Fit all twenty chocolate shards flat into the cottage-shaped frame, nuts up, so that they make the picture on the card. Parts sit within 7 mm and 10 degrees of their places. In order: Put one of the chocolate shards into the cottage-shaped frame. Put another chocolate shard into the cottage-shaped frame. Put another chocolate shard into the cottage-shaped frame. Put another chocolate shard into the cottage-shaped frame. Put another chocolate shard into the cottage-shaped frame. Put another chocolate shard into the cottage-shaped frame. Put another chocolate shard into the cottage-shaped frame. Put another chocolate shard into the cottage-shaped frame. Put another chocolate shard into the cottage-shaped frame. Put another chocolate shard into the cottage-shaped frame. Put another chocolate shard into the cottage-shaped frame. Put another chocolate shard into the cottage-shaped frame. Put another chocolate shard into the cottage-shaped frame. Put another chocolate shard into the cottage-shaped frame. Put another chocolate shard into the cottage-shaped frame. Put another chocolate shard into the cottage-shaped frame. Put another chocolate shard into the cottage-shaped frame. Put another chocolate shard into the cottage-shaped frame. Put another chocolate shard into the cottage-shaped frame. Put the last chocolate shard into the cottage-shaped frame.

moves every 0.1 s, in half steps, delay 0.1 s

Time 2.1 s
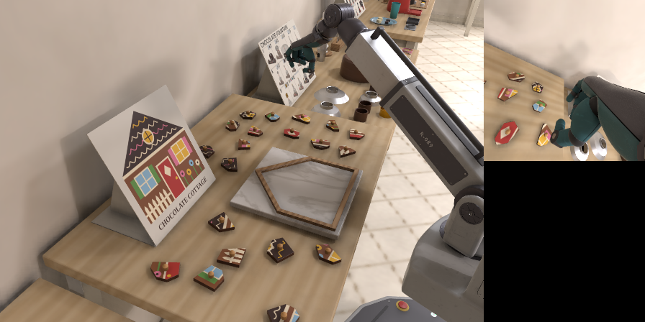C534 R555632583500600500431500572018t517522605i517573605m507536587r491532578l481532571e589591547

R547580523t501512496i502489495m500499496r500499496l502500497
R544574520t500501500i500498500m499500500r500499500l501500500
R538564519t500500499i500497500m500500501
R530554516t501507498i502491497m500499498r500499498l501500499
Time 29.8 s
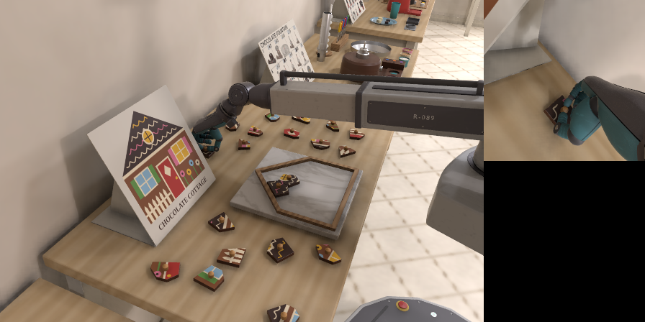C534 R480679533500600499402500518001t517533604i519560604m506536587r491532578l482532570e530624520

Rt500500499i500499499
R502500501t501502498i501498498m500499498r500499497l501500499
R502496501t501505497i501495497m500498496r500499496l501499496
R502490501m500498496r500499496l502499496
R502478501t500505498i501494497m500498496r500499496l502499496
R507466500502506501500m500498496r500499496l502500496
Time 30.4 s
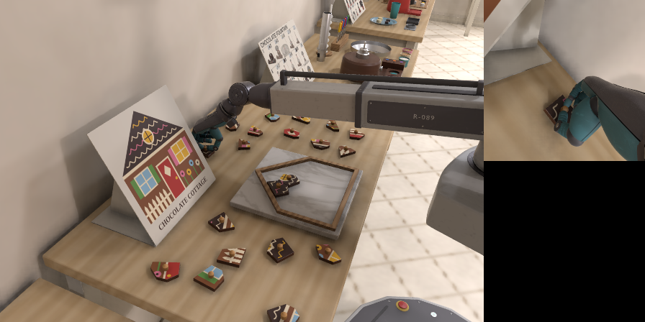C534 R480679533500600500402500518000t518535603i519558603m506535584r491531576l482531567e530624520

R522448493502520501500m500498496r500499496l501499496
R538438483500536500500i501494497m500499496r500499496l501499496
R558448472498556499500m500499496r500499496l500500497
R572466465498572499500m501499496r500499496l500500498
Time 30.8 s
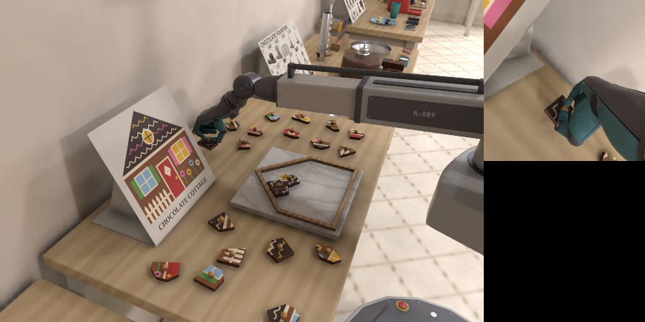C534 R484669531500600500405500531000t518536604i519558604m506533579r491530571l484530561e534616515

R581484463500580500500m501499496r500499496l500500498
R582496461500582500500m500499496r500500496l500501498
R582500461501582498500m500500497r500500496
R584500463499584497500
